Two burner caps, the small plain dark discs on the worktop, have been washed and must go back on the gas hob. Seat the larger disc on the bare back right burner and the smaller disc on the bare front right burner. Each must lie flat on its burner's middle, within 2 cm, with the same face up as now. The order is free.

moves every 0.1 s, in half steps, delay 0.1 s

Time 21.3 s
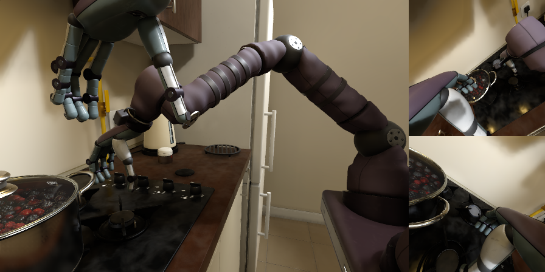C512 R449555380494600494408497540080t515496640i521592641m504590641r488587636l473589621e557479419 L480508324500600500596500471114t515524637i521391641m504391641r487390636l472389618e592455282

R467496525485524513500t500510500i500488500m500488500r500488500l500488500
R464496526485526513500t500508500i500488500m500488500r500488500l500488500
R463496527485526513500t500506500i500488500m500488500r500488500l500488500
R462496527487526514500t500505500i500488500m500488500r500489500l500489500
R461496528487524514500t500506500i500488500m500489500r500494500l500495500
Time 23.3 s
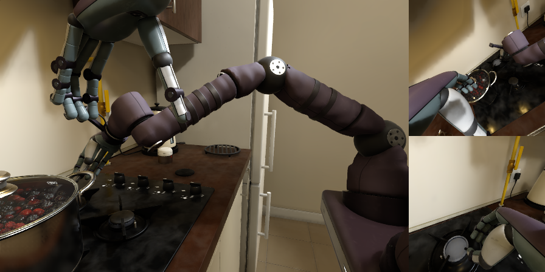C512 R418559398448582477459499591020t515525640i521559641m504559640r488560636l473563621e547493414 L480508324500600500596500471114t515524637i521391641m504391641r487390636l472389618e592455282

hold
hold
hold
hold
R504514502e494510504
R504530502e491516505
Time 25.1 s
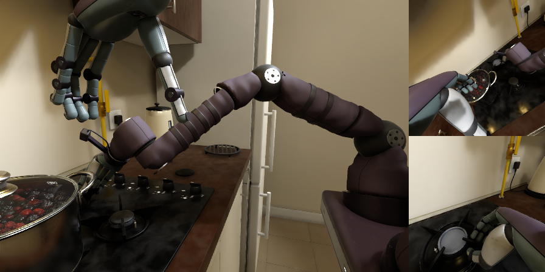C512 R418571398446581478462500592020t515525640i521559641m504559640r488559635l473563621e544498414 L480508324500600500596500471114t515524637i521391641m504391641r487390636l472389618e592455282

Rt504524492i500489495m500493499l500494500
Rt504525488i499489494m500493498l501494499
Rt504525488i499489495m500492498r499499501
Rm500492498
Rt503524488i498489495m500491497r499501501
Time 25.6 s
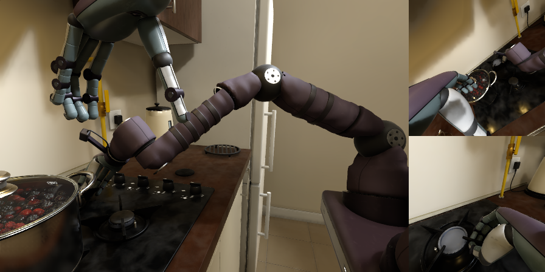C512 R418571398446581478462500592000t517538637i522552637m504552640r487554635l472554621e544498413 L480508324500600500596500471114t515524637i521391641m504391641r487390636l472389618e592455282

Rm500489494
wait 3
Li501500500r500510501l500502501
Li502500500m501500500r501545493l499525508
Li502500500m502500500r502569468l501564497
Li502500500r503562442l505576462
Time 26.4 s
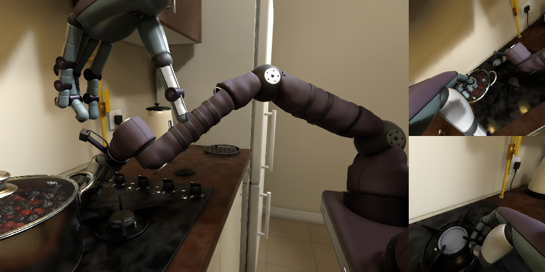C512 R418571398446581478462500592000t517538637i521553638m503551641r486554635l473553621e544498413 L480508324500600500596500471114t515524637i522391641m505391641r488421634l471405624e592455282

Lr502531445l506549438
hold
Lr501500489l502498479
Lr501500496l501499495
R502496501501502503500 Lt500490502i500512500m500512500l500499498
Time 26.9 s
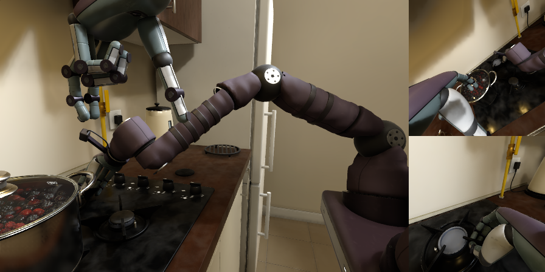C512 R418571398446581478462500592000t517538637i521553638m503551641r486554635l473553621e544498413 L480508324500600500596500471114t515525637i524391641m506391641r491468572l478469564e592455282

R504494500504502506500 Lt500489502r500500499
R505488498507502514500 Lt500485502i500511500m500512500
R505480498511504520500 Lt500494502i500499500m501500500
R506472496514504526500 Lt500491503i499503500m500503500r500500498l500500498
R509468495520506529500e504490491 Lt500498499i500504500m500504500r500500501l501500500
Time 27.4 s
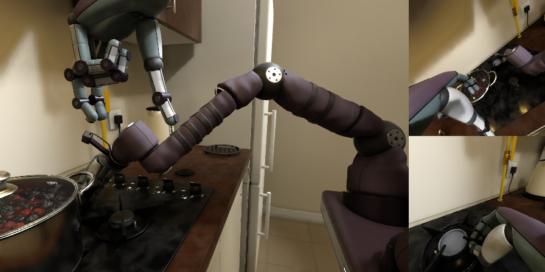C512 R418570398440578483464492593000t517538636i521553638m503550641r486552634l473553621e545497412 L480508324500600500596500471093t515510642i524402641m506403641r491468570l477468562e592455282

R508462497520506529500e500498509 Li500504500r500500501l500500501
R506454496516504527500e497506527 Lt500503498i500503500m500503500r500500501l500500501
R508438501511502520500e502498534 Lt500501500m500502500
R509420509e515478531 Lt500490501i500507500m500507499r500500497l500500498
R527416528501500507500 Lt500498500i500501500m500502500r500500499l500500499
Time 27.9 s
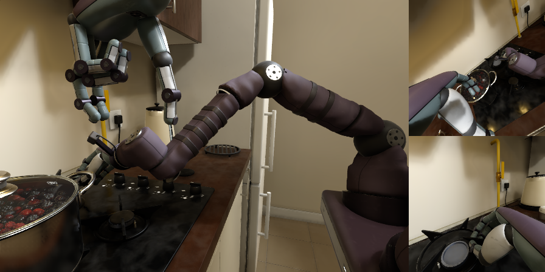C512 R418561398427568494469475592000t518539636i521555639m503550641r486552634l473553621e545496414 L480508324500600500596500471086t515509640i523408641m506408641r491468570l478468562e592455282

R555430553 Lt500492501i500504500m500504500r500500498l500500498
R583456579e554444599 Lt500505499i500497500m500496501r500500502l500500501
R596478594e557468636
R603492597e560490654 Lm500496500
R603494597e567498649 Ll500500501
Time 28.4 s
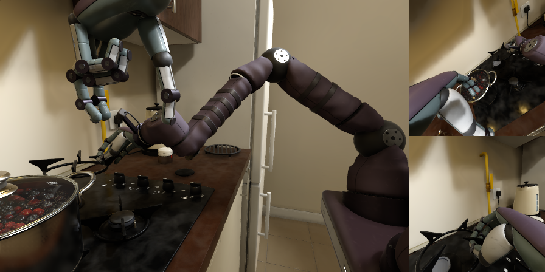C512 R431551411426567495470474592000t518540636i521555639m503550641r486552634l473553621e554485429 L480508324500600500596500471083t515506640i524409641m506409641r491468570l478468562e592455282

R606494596e574500637 L508506512500502500500
R606496596e583502623 L517520534500506500500
R606498596e589502613 L527536561500510500500
R605500598e597502601 L536552584499512502500
R605500598e604500591 L542560600499512502500
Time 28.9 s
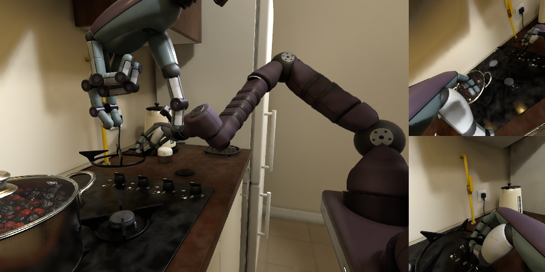C512 R453550431426567495470474592000t518540636i521555639m503550641r486552634l473553621e570484457 L483512330501600500594499467084t515507640i524408641m506408641r491468570l478468563e592455282

R604500600e609498580 L547568609500512500500
R602500601e613498571 L548568612502512501500
R598500604e618496560 L547570614502512501500
R595502606e621500553 L542568616502512501500
R591502609e626514552 L534564619502512501500
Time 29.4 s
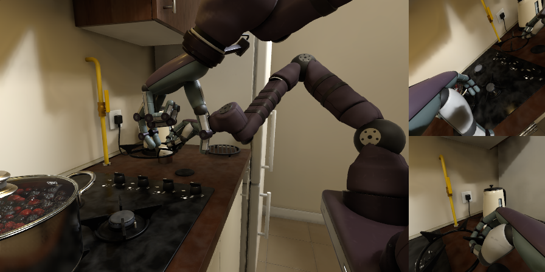C512 R474551453426567495470474592000t518540636i521555639m503550641r486552634l473553621e593483473 L492526353500600500591500459085t515508640i524408641m506408641r491468570l478468563e589454285

R588500610e628532556 L524558623502512501500
R588500612e632552557 L512552628502512501500
R585498613e637568555 L502546631502512501500
R585498613e639588552 L494540631502512501500
R585498613e640604544 L486536632502512501500
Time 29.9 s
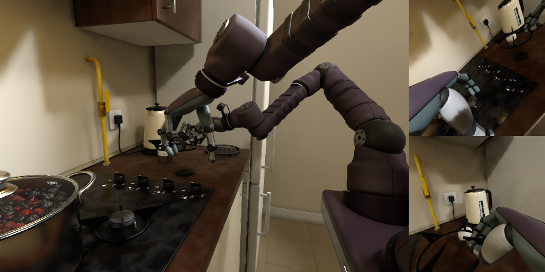C512 R492552476426567494469474592000t518540636i521555639m503550641r486552634l473553621e620490485 L495538380500600500587500452085t515508640i524408641m506408641r491468570l478468563e576452297

R587496614e639614532 L482534632502512501500
R586498616e631620520 L480534631502512501500
R583496612e621622509 L480532631502512501500
R577496601e604614499 L480532631502512501500
R567496585e579582490 L478532631501512503500
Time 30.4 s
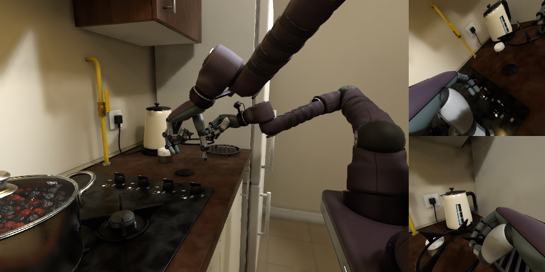C512 R509552500426567494469474592000t518540636i521555639m503550641r486552634l473553621e648511491 L491545408500600500583499444085t515508640i524408641m506408641r491468570l478468563e560455316

R548496559 L479532629501512503500
R527496532 L479532629501512503500
L479536629502512501500
L482542628502512501500
L483552620502510501500
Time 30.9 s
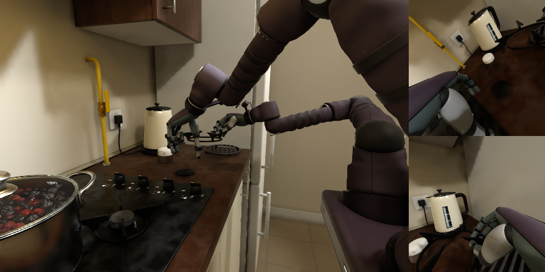C512 R516552510426567494469474592000t518540636i521555639m503550641r486552634l473553621e659521489 L487553437500600499577499437085t515508640i524408641m506408641r491468570l478468563e548465338

L485564605501508503500
L491568584504506502500
L494564557
L497548531
hold
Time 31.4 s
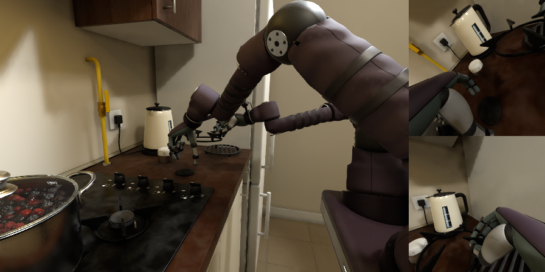C512 R516552510426567494470474592000t518540636i521555639m503550641r486552634l473553621e659521489 L484567456500600500574500433085t515508640i524408641m506408641r491468570l478468563e541478356

L500508504
hold
hold
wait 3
R502496496 L501496494
R501494494 L499496493
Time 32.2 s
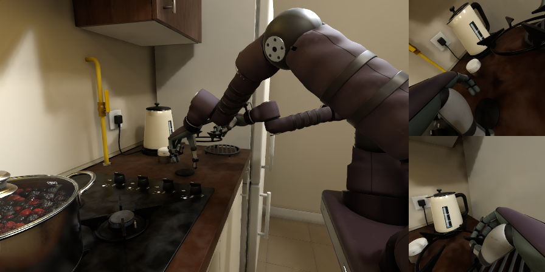C512 R516552510426567494470474592000t518540636i521555639m503550641r486552634l473553621e659521489 L484569457500600501574501433085t515508640i524408641m506408641r491468570l478468563e541480359

hold
R501494494
L502498496
hold
hold
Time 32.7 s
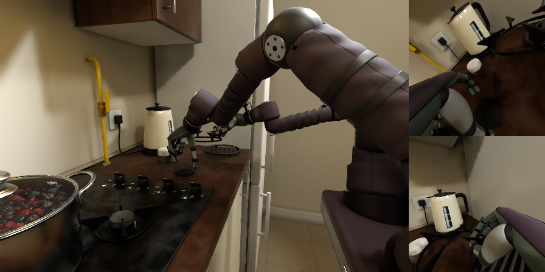C512 R516552510426567494470474592000t518540636i521555639m503550641r486552634l473553621e659521489 L484569457500600501574501433085t515508640i524408641m506408641r491468570l478468563e541480358

L502510496
L501522498
L501534498
L501534498
L501528498
L502522496
